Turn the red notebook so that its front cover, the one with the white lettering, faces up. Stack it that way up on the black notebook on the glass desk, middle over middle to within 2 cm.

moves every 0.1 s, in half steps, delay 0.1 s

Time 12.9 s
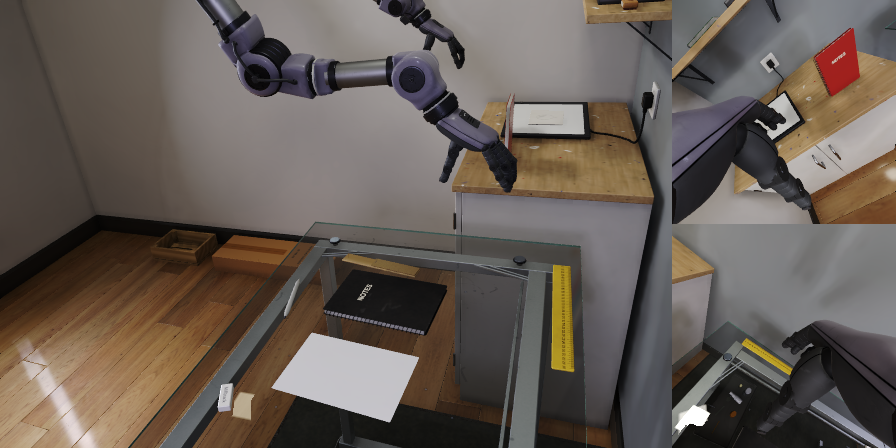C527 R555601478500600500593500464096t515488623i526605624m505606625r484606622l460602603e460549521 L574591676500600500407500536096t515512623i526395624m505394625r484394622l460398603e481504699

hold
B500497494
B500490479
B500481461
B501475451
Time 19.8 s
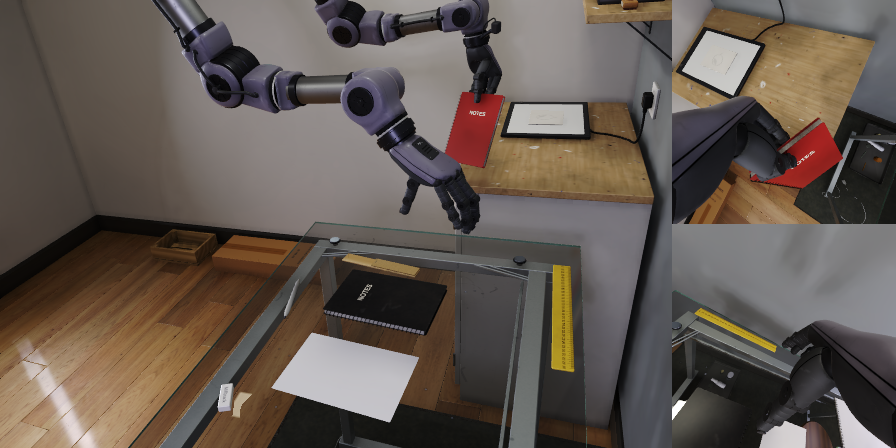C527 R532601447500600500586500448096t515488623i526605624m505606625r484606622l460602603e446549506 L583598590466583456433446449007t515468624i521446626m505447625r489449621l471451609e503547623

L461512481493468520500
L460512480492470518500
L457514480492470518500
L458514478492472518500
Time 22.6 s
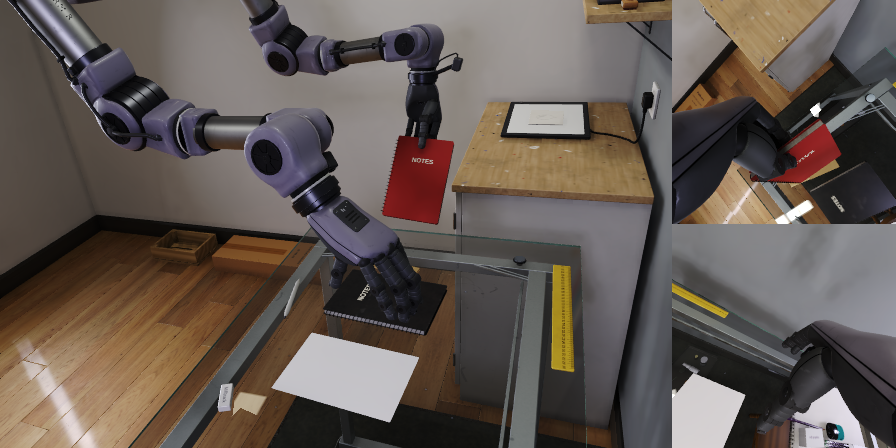C527 R502601396500600500585500448096t515488623i526605624m505606625r484606622l460602603e416549455 L539602531470571436469430436007t515469624i521447625m505447625r489449621l471451609e466551572

Ll498501500
Ll498502500
Ll498502500
Ll498501499
Ll498501499
Lr500503499l498500500
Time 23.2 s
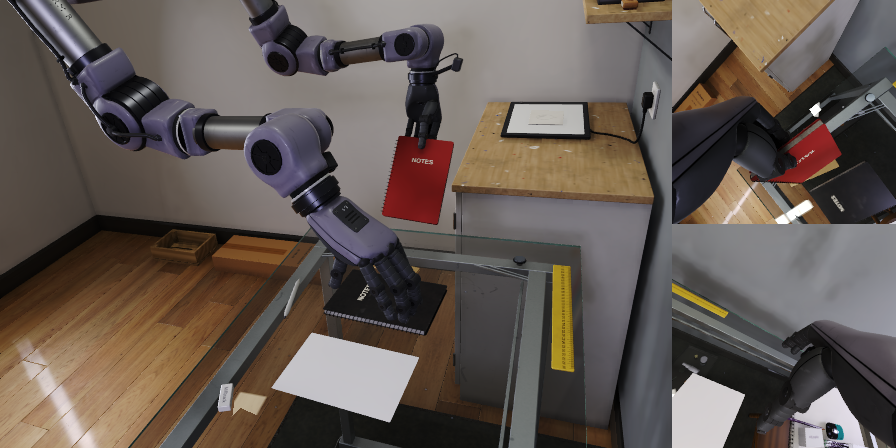C527 R501601396500600500585500448096t515488623i526605624m505606625r484606622l460602603e416549455 L539602531470571436469429436007t515469624i521447626m505447625r489449621l471451609e466551572

L495500488499500501500l498500500
L486504467494500503500l498501500
L474512442490500504500r500504498l498502499
L465518423488498505500l498501500
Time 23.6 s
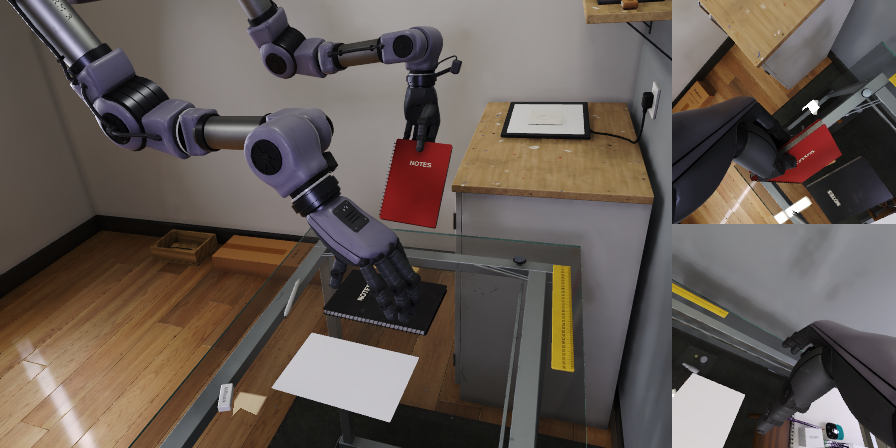C527 R502601396500600500585500448096t515488623i526605624m505606625r484606622l460602603e416549455 L536604524469568434471427439007t515469624i521447626m505447625r489448621l471450609e464552567

L460526412487498507500l498501500
L457532406485498508500l497500500
L457538409484498506500l498501500
L459542410486498505500l498501500
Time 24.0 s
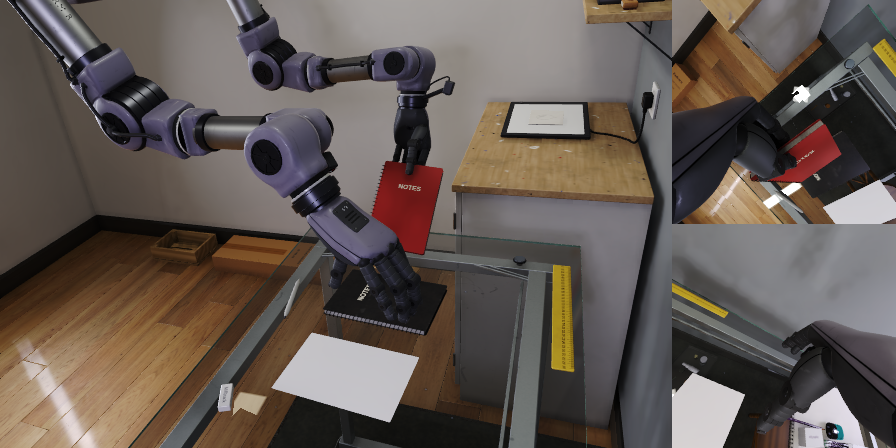C527 R501601396500600500585500448096t515488623i526605624m505606625r484606622l460602603e416549455 L526610504467560427475420446007t515469624i521447626m505447625r489448621l471450609e458555554

L460552415484500506500l498501500
L463560418483500508500i498525487l498501500
L468568429485498508500r500503499l498501500
L474574445485498508500l497501500
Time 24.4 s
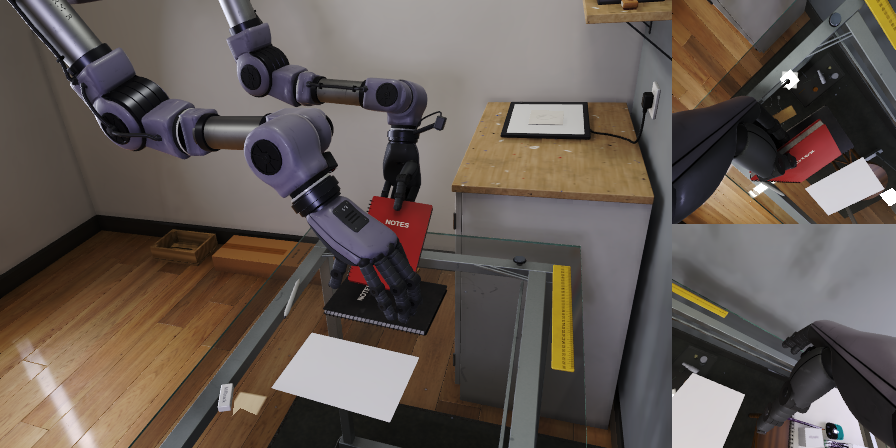C527 R501601396500600500585500448096t515488623i526605624m505606625r484606622l460602603e416549455 L518623486464549421480413455007t515469624i521447626m505447625r489448621l471450609e455555542

L486570467488498505500l497502499
L498564491493498501500r500504498l497502499
L504554507499498499500l497501500
L505550512506498497500t504463483m500508496l497501500
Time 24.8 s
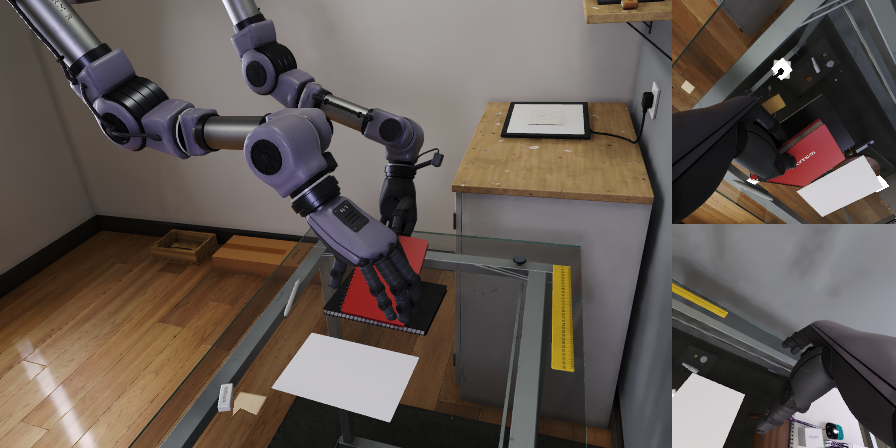C527 R502601396500600500585500448096t515488623i526605624m505606625r484606622l460602603e416549455 L517637482464544418482410460007t515468624i521447626m505447625r489448621l471449609e461553537

L504544510510500496500l498502499
L502538509510500496500t504464483l498505498
L502530509511500498500l499507498
L501522504511500498500t504465484r501507497l499507498
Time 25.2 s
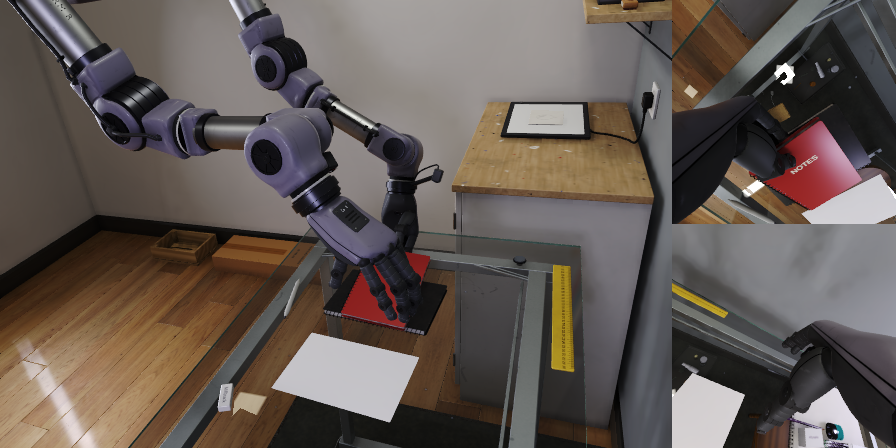C527 R502601396500600500585500448096t515488623i526605624m505606625r484606622l460602603e416549455 L517645484465549420480413456007t514468624i521446626m505446626r489446622l470444610e466550533

L500514503510500496500l499508498
L499508501t505465484l499509497
Ll500509497
Ll500510497
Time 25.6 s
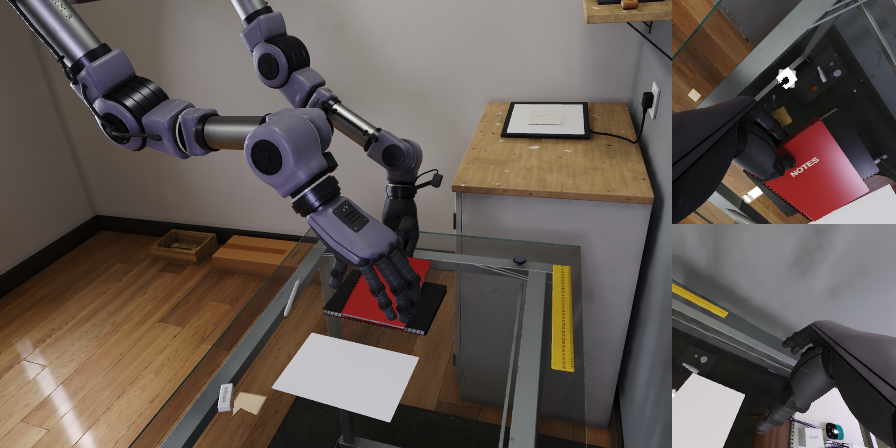C527 R502601396500600500585500448096t515488623i526605624m505606625r484606622l460602603e416549455 L518647484466551421478414454008t514468624i521446626m505446626r489446622l470443610e467549532

L497502500l500508497
L497504500510500499500t502481494i499513494m500505497r500504498l500504499
L496504498516500496500t500499500i500501500m500501500r500499500l500500501
L494504497519500497500t500501500i500499500m500499500l500500501
L496502496519500497500i500499500m500499500l500500499
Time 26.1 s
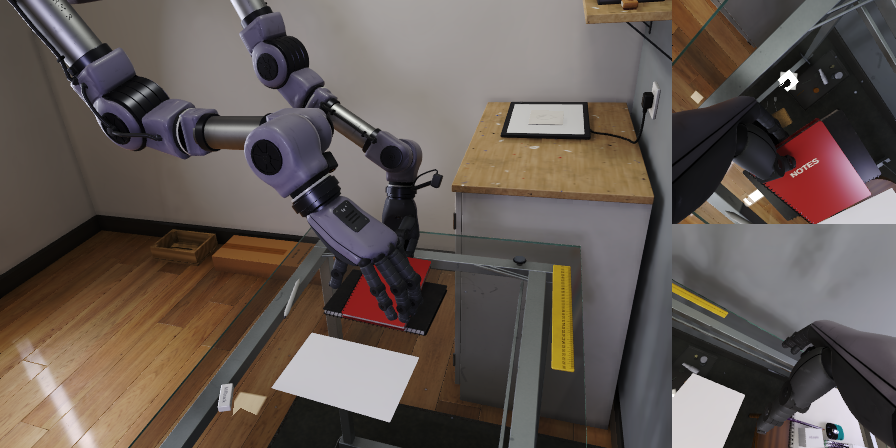C527 R502601396500600500585500448096t515488623i526605624m505606625r484606622l460602603e416549455 L518648484467555424477417450011t513471624i521445626m505445626r488444623l469440611e465550531

L499498493517500495500t501499499m500499499r500500499l500499499
L499496493514500495500i500499500m500498500r500499500l500498500
L496496493514500495500t501501499i500495499m500494499r500495500l500499499
L499494493513500493500t501504500i501488499m500489499r499492499l499494499
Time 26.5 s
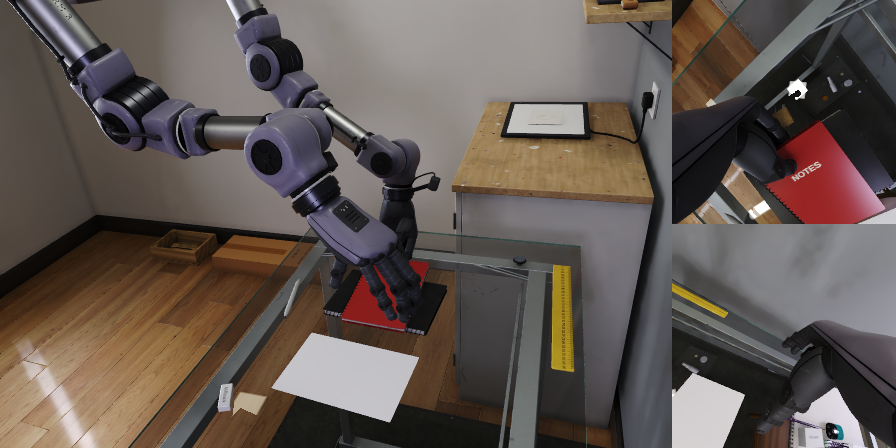C527 R501601396500600500585500448096t515488623i526605624m505606625r484606622l460602603e416549455 L517648483469565430474424441015t514473624i521443626m505443626r488442623l469438611e462550528

L499496496512500495500t502508500i501485498m500488499r499487498l498491498
L500498500510500496500t501509501i502484499m500488500r498482498l497487498
L503498506509500498500t500510500i501489500m500490500r499488498l498489499
L504498510506500497500t500510500i501492501m500489500r499485498l498491500
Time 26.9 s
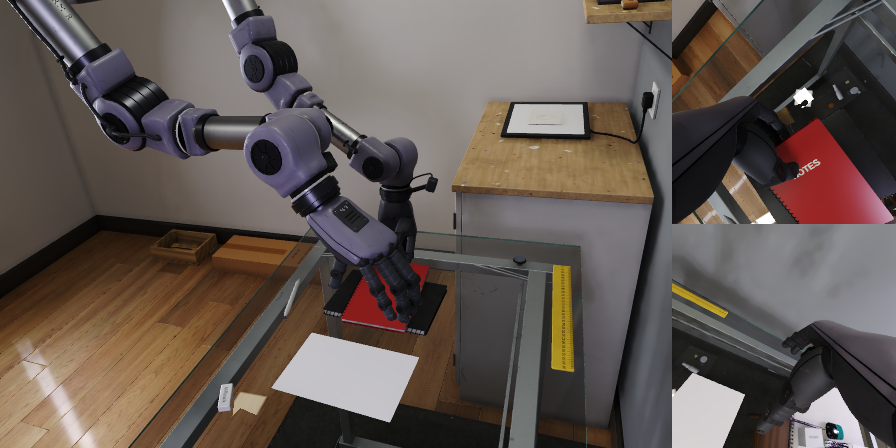C527 R501601396500600500585500448096t515488623i526605624m505606625r484606622l460602603e416549455 L517648483472571436471430435039t515481624i523426624m505428625r487425621l467427609e461550526

L507498513506500497500t500511500i501492501m500488500r499492500l498491501
L508500517i501493500m500490500l499495500
L511494517503500497500t500504500m500495500r500499502l499496500
L509486522i500498500r500500501l500498500
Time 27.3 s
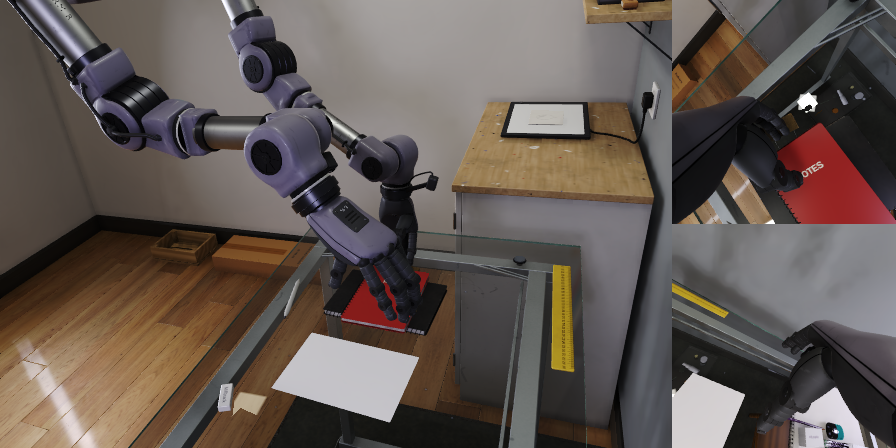C527 R502601396500600500585500448096t515488623i526605624m505606625r484606622l460602603e416549455 L519647486473574438470433432061t515492624i524417625m505415625r486415621l465418609e460550527

L509474524t500498500
L514464528m500501500l500499500
L517450530
L515434535
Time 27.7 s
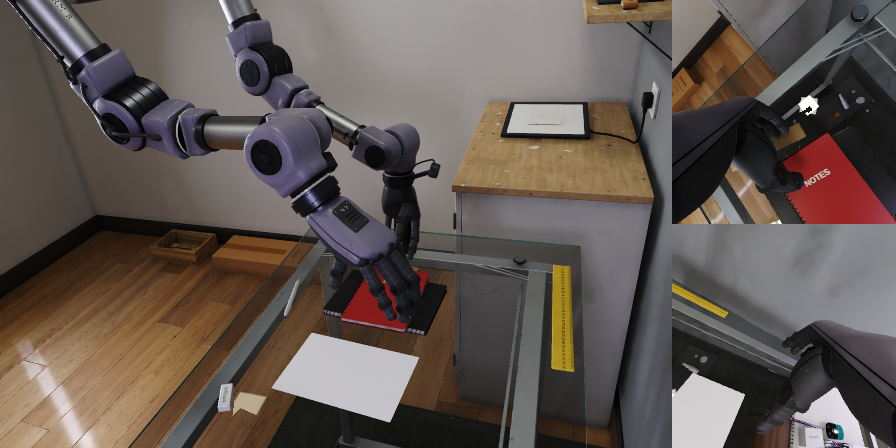C527 R502601396500600500585500448096t515488623i526605624m505606625r484606622l460602603e416549455 L521641492473575439469434432060t515491624i524416625m505415625r486415622l464415609e456553533

L517424536
L518418535
L516426529
L513438526
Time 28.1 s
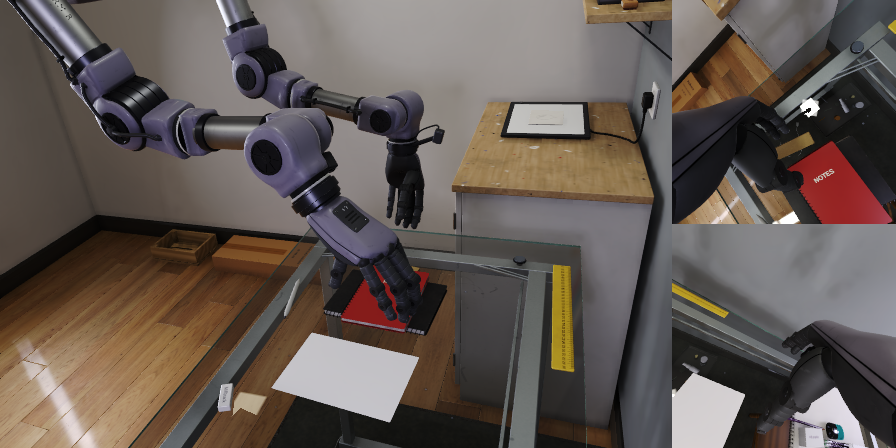C527 R502601396500600500585500448096t515488623i526605624m505606625r484606622l460602603e416549455 L525624499474575439469434432060t515491624i524416625m505416625r486415622l464415609e453555541

L508460517
L504480507
hold
hold
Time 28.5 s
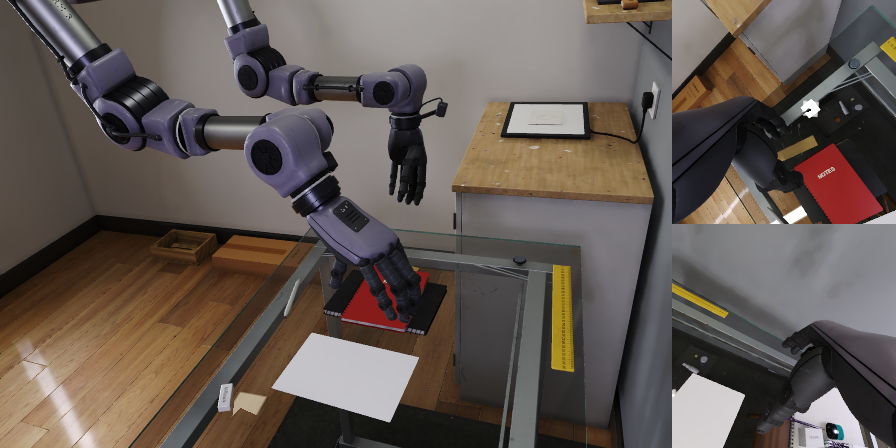C527 R502601396500600500585500448096t515488623i526605624m505606625r484606622l460602603e416549455 L526617502473575439470434432060t515491624i524416625m505416625r486415622l464415609e454556543

hold
hold
hold
hold
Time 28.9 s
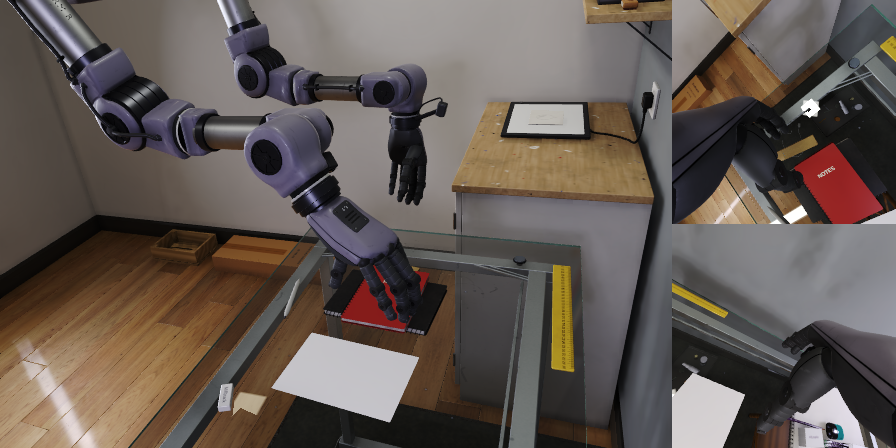C527 R502601396500600500585500448096t515488623i526605624m505606625r484606622l460602603e416549455 L526617502473575439470433432060t515491624i524416625m505416625r486415622l464415609e454556543

hold
hold
hold
hold
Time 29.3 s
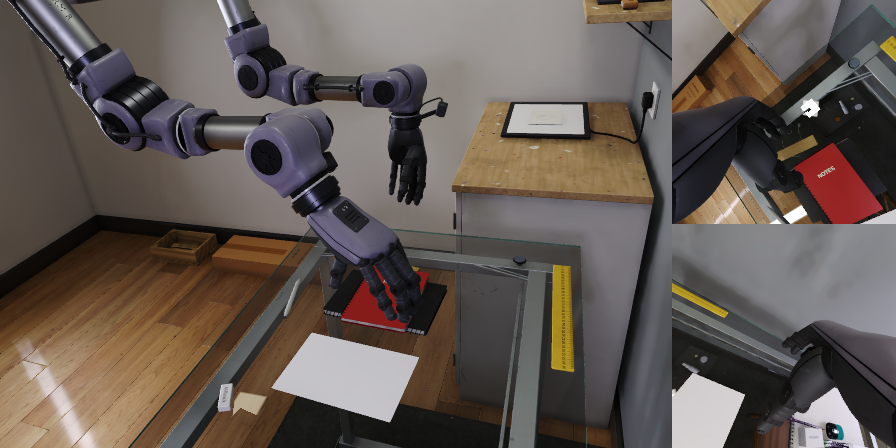C527 R501601396500600500585500448096t515488623i526605624m505606625r484606622l460602603e416549455 L526617502473575439470433432060t515491624i524416625m505416625r486415622l464415609e454556543

done
